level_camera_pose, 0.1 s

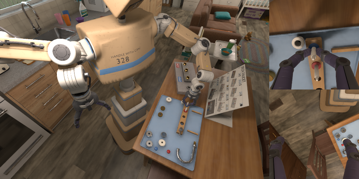R -189 500 279, 0 100 0, 82 0 57, 126, tips 0 -74 146, 0 74 147. L 400 862 581, 0 100 0, 87 0 -49, 6, tips 0 11 146, 0 -12 146. Base. Camera 1663, -2 76 65, 100 2 0
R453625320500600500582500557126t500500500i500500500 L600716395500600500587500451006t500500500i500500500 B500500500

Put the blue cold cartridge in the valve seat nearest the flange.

L600716395500600500587500451000t500489495i500516493
